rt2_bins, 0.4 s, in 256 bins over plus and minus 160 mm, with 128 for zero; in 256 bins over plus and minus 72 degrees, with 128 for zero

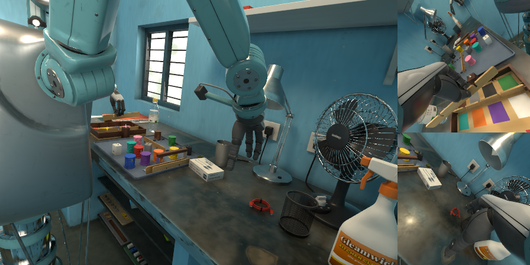R 302 -500 206, 0 0 -100, 100 0 0, 96, tips 15 -12 123, 21 106 124, 4 106 125. L 515 362 123, 4 -4 -100, -14 99 -5, 0, tips 15 -41 124, 20 -55 125, 5 -55 125. Base. Camera -135 -672 376, 79 56 -25, 60 -79 13

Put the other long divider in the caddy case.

0 128 128 128 128 128 128 0 128 128 128 128 128 128 128 128 128 117 177 103 128 128 105 255 128 128 128 128 128 128 128 128 128 128 128 128
